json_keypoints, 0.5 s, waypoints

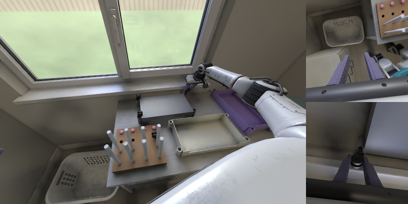R 629 -573 877, 42 -12 -90, 27 96 0, 34. L 381 279 1134, 8 -3 -100, -34 -94 0, 44. Base. Head -25 44. Camera 144 -35 1374, 65 -31 -69, -42 -91 0
{"right": {"points": [578.1, -558.1, 984.3, 621.6, -598.6, 876.6, 636.2, -547.0, 876.5]}, "left": {"points": [371.5, 282.7, 1253.3, 370.2, 249.4, 1133.7, 391.9, 309.3, 1133.7]}, "base": [0.0, 0.0, 0.000], "head": [-0.438, 0.767]}

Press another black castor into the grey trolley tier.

{"right": {"points": [578.8, -558.7, 955.4, 626.9, -583.2, 847.7, 632.4, -563.6, 847.6]}, "left": {"points": [371.7, 282.7, 1253.2, 370.4, 249.4, 1133.6, 392.0, 309.4, 1133.7]}}
